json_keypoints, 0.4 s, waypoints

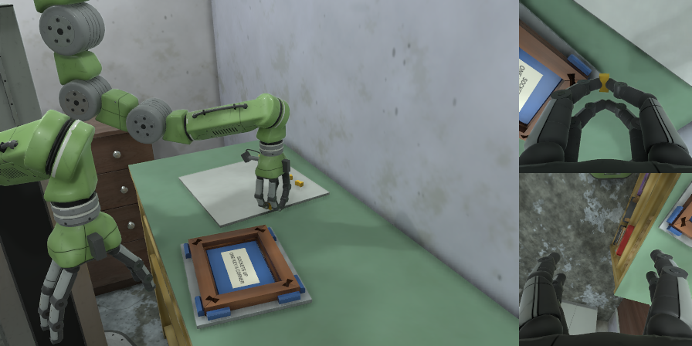R 632 -65 205, 0 0 -100, 0 100 0, 126, tips 18 -74 147, 18 74 147, -18 74 147, -18 -74 147. L 450 482 79, 0 0 -100, -23 97 0, 1, tips 18 6 145, 18 -11 146, -18 -4 145, -18 5 145. Base. Camera 1204 -241 653, -68 61 -42, 69 73 -5
{"right": {"points": [632.2, -65.1, 324.9, 631.9, -138.4, 205.0, 631.9, 7.7, 204.8], "thumb": [18.4, -73.8, 146.7], "index": [18.4, 73.6, 146.7], "middle": [-18.4, 73.6, 146.7], "ring": [-18.4, -73.6, 146.7]}, "left": {"points": [450.6, 481.1, 198.6, 447.9, 491.7, 78.6, 452.7, 471.4, 78.5], "thumb": [18.5, 5.9, 145.3], "index": [18.4, -11.0, 145.7], "middle": [-18.4, -4.1, 145.4], "ring": [-18.4, 5.2, 145.1]}, "base": [0.0, 0.0, 0.000]}

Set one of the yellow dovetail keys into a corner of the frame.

{"right": {"points": [632.0, -65.5, 324.9, 631.8, -138.6, 204.9, 631.8, 7.5, 204.9]}, "left": {"points": [493.8, 435.4, 188.4, 490.7, 445.3, 68.4, 496.3, 426.1, 68.3], "thumb": [18.5, -6.9, 138.9], "index": [18.4, 9.9, 135.8], "middle": [-18.4, 14.8, 134.5], "ring": [-18.4, -12.7, 135.2]}}
